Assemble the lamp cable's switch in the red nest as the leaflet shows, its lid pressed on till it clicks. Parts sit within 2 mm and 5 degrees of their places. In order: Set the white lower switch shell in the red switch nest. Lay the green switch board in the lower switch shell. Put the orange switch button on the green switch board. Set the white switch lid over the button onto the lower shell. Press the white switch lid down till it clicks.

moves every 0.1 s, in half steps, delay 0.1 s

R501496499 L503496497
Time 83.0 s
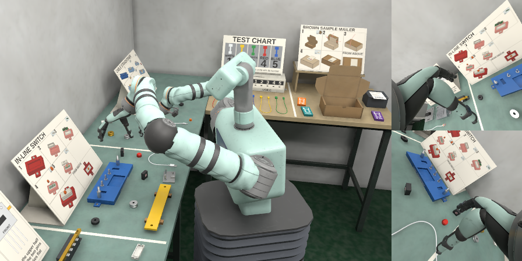C527 R460702643500600500402500482081t513490603i518589604m503590605e551655676 L440653546500600500598500518081t513510603i518411604m503410605e485614478

Lm500501500
Li498500500m500516499
Li497500500m500537488
Li496500500m501547468
Li497500500m502535463
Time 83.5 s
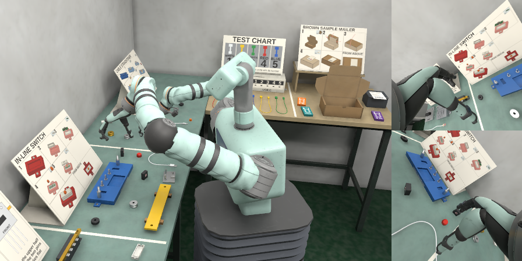C527 R460702643500600500402500482081t513490603i518589604m503590605e551655676 L440653546500600500598500518073t513510603i516411604m503439599e485614478

Lm501515473
Li499500500
Lm500501494
Li500501500
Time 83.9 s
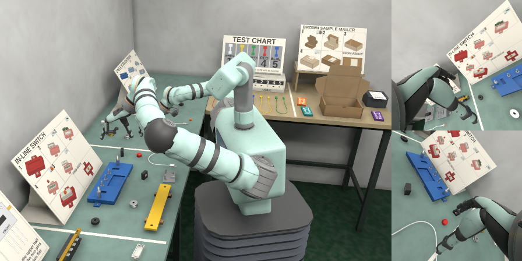C527 R460702643500600500402500482081t513490603i518589604m503590605e551655676 L440653546500600500598500518061t513510603i513411604m505463566e485614478

L507508490500502500500t500494501i500506501
L513526476500504500500t500489501i500511501
R503496497 L519546456500506500500t500488501i500515501
L526562441500510500500t500488500i500513500
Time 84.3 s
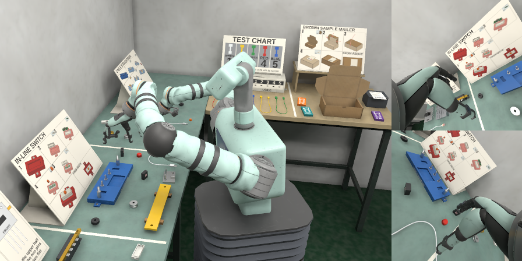C527 R460702644500600500402500482081t513490603i518589604m503590605e551655676 L442657542500600500599500516048t513503604i513420605m505464563e485615475

L529572433500514500500t500488500i500512500
L531576431500514500500t500488500i500510500
Re497500500 L531578431500514500500t500490500i500505500e508566420
L532578433501516499500t500497500i500504500
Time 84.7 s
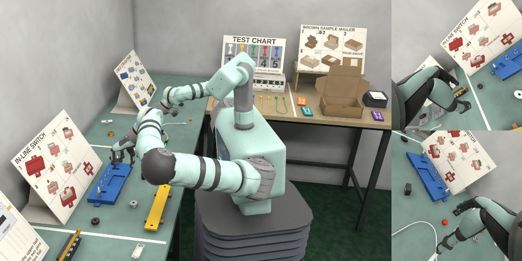C527 R460702643500600500402500482081t513490603i518589604m503590605e551655676 L448674528499600500600501506027t513489605i513435605m505464563e486625458

L531576431500518497500t500498500
L531578431499518499500t500501500i500501500
L531578431500516500500t500494499i500507499m500500499
L531578431500516500500t500498500i500501500
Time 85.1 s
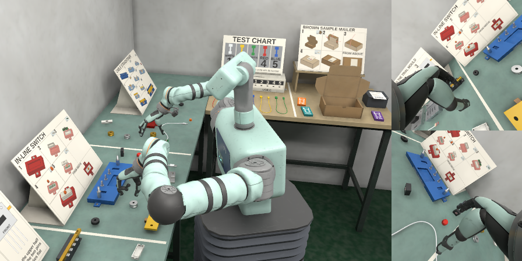C527 R460702643500600500402500482081t513490603i518589604m503590605e551655676 L454692513500600500600500493023t513486605i513437605m505464563e491640440

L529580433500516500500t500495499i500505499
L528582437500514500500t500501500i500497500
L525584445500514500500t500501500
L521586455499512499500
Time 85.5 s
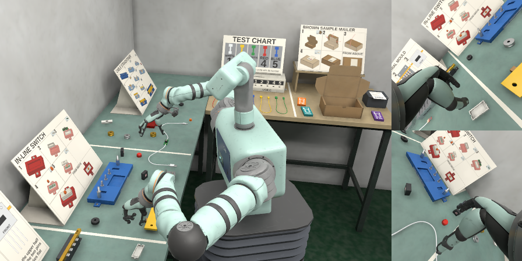C527 R460702643500600500402500482081t513490603i518589604m503590605e551655676 L460710499500600501598500481018t513482604i513440605m505464562e504654425

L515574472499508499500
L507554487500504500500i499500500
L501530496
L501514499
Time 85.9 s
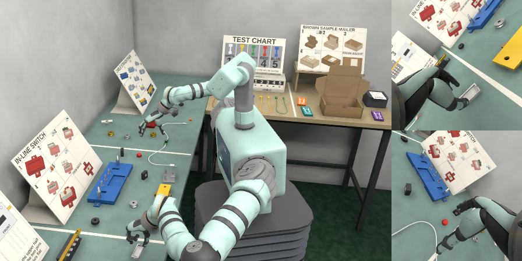C527 R460702643500600500402500482081t513490603i518589604m503590605e551655676 L463725494500600500597500476020t513483604i513438605m505464562e512664420

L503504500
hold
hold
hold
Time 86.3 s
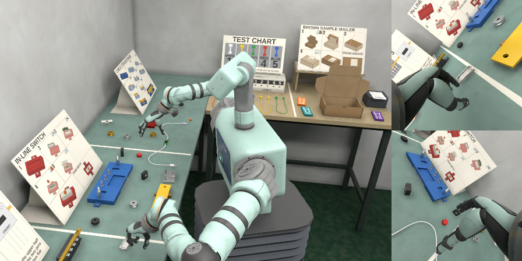C527 R460702643500600500402500482081t513490603i518589604m503590605e551655676 L463726494500600500597500476020t513484604i512438605m505464562e512666420

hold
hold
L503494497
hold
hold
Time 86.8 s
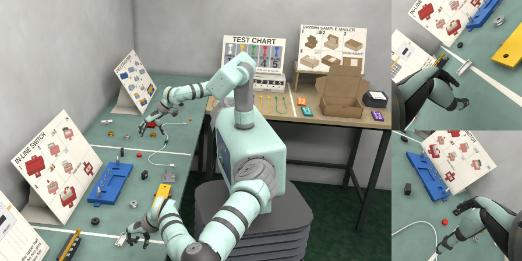C527 R460702643500600500402500482081t513490603i518589604m503590605e551655676 L463726494500600500597500476020t513484604i512438605m505464562e512666420

hold
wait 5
L500484503
L496470504
L483470514500502500500
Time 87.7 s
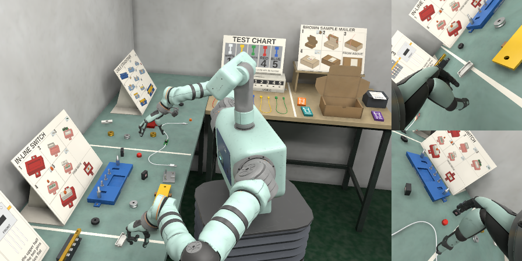C527 R460702643500600500402500482081t513490603i518589604m503590605e551655676 L462724495500600500597500476020t513484604i512438605m505464562e512665420

L468476528
L451486539
L443496544
L450506540
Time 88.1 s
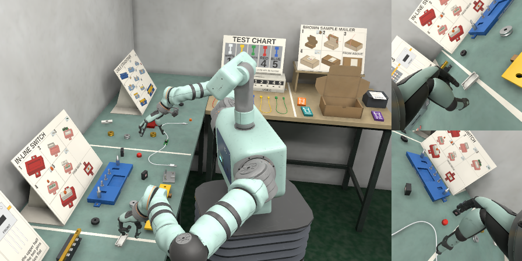C527 R460702643500600500402500482081t513490603i518589604m503590605e551655676 L455720500501600500597499475020t513484604i512438605m505464562e505663425

L464514532
L481520515
L496520504
L501514499
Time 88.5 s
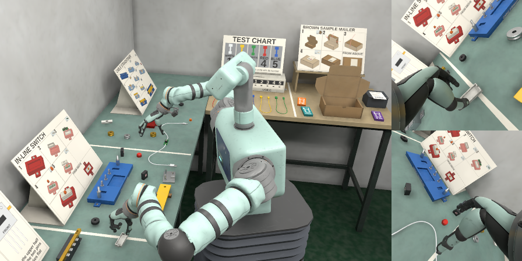C527 R460702643500600500402500482081t513490603i518589604m503590605e551655676 L447723507501600500597499475020t513484604i512438605m505464562e497667432

L501506499
hold
hold
hold
hold
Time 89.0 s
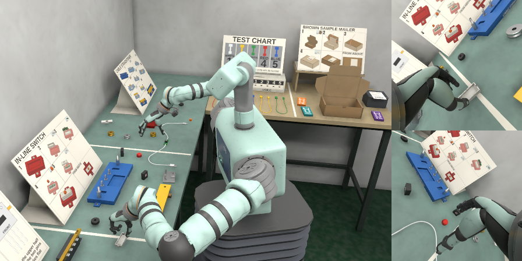C527 R460702643500600500402500482081t513490603i518589604m503590605e551655676 L446726507500600500597500475020t513484604i512438605m505464562e498669433

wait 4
L503508500e497502503
L504520501500498503500e497510506
L503524500e500516506
L501520499e501516504
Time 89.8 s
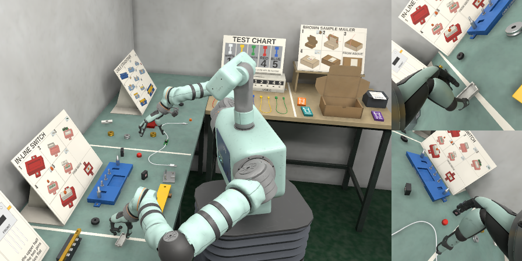C527 R460702643500600500402500482081t513490603i518589604m503590605e551655676 L447728508500600500597500475020t513484604i512438605m505464562e497670433

L501514499e500512503
L501508499e501508501
hold
hold
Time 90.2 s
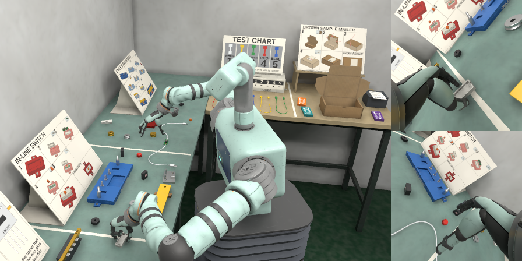C527 R460702643500600500402500482081t513490603i518589604m503590605e551655676 L446732508499600500597501476020t513484604i512438605m505464562e497672434

hold
Lt500498500i500502500
Lt500495500i500504500
hold
Lt500496500i500504500m500500501
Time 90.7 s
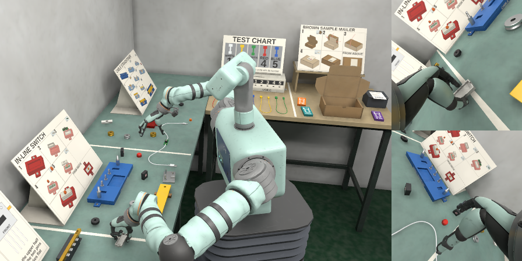C527 R460702643500600500402500482081t513490603i518589604m503590605e551655676 L446732508499600500597501476016t513481604i513440605m505464562e498673434

Lt500497500i500504500
Lt500497500i500504500
Lt500497500i500504500
Lt500499500i500502500
Lt500495499i501505499m500499498
Lt500491497i501509497m500500497
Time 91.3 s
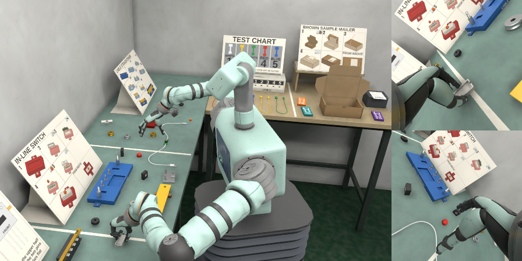C527 R460702643500600500402500482081t513490603i518589604m503590605e551655676 L446732508499600500597501476011t513478604i513443605m505464563e498672434

Lt500490497i501510497
Lt501489497i501510497m500500497
hold
Lm500500497
hold
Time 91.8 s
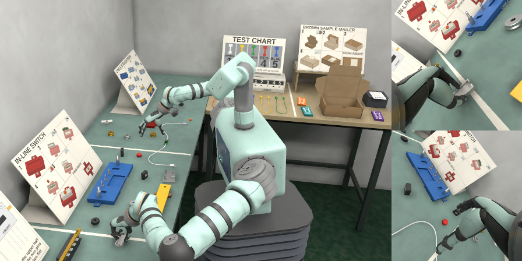C527 R460702643500600500402500482081t513490603i518589604m503590605e551655676 L446732508499600500597501476010t513476604i513445605m505463558e498672434

L503494497m500500497
L501474499500494500500
L497454497500488500500
L486446494500476500500m500499498
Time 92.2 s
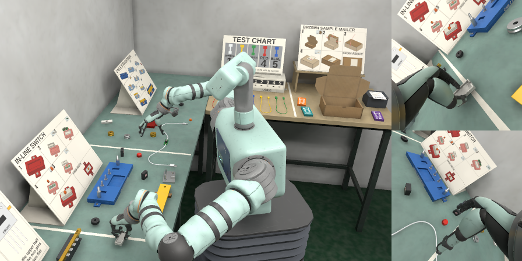C527 R460702643500600500402500482081t513490603i518589604m503590605e551655676 L446729508499600500598501479010t513476604i513445605m505463555e497671434

L476446493500468500500
L468456492500470500500
L468470492500476500500
L482484493500486500500
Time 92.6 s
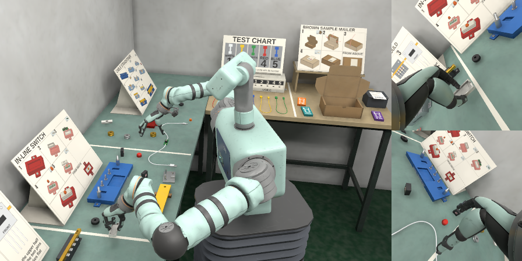C527 R460702643500600500402500482081t513490603i518589604m503590605e551655676 L440719506499600500600501499010t513476604i513445605m505463553e493666437

hold
L501496499
L501498499500500500500
L503498500
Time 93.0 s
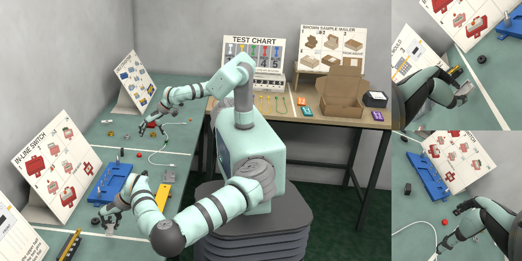C527 R460702643500600500402500482081t513490603i518589604m503590605e551655676 L438718506500600500600500504010t513476604i513445605m505463553e492665438

hold
B499495498
B496485494
B494474491
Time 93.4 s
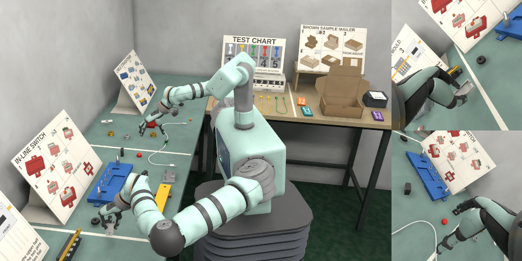C527 R460702644500600500402500482081t513490603i518589604m503590605e551655677 L438718507500600501600500503010t513476604i513445605m505463553e492665439

B491464487
B489456484
B487449481
B486443479
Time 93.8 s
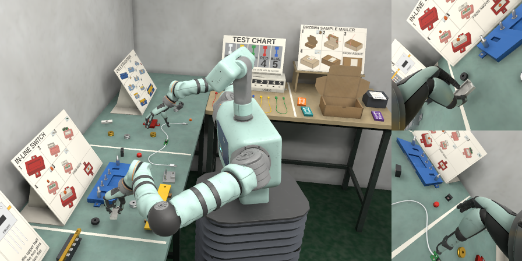C527 R466702667500600500401500487081t513490603i518589604m503590605e558655692 L438718530500600500600500499010t513476604i513445605m505463553e489665457

B484439477
B484437476
B483436476
B484437477
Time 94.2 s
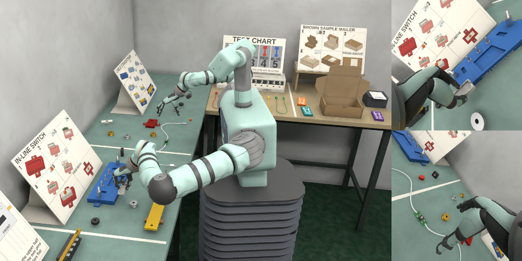C527 R477702701500600500400500494081t513490603i518589604m503590605e570655719 L440718567500600500600500492010t513476604i513445605m505463553e485665489

B485441478
B486446479
B488453482
B490460485
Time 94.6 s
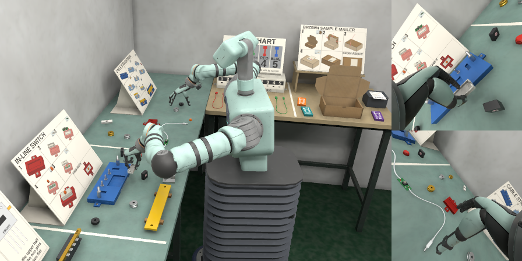C527 R490702732500600499400500500081t513490603i518589604m503590605e584655745 L444718601500600500599500485010t513476604i513445605m505463553e484665520

B493469489
B495480493
B498490496
L500498492 B500494497
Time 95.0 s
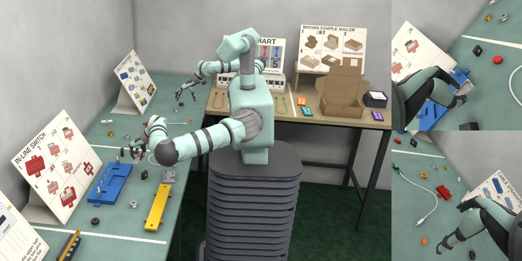C527 R497702747500600499400500503081t513490603i518589604m503590605e592655758 L446718617500600500598500482010t513476604i513445605m505463553e485665537

B501489496
B501478492
B501466487
B501456483
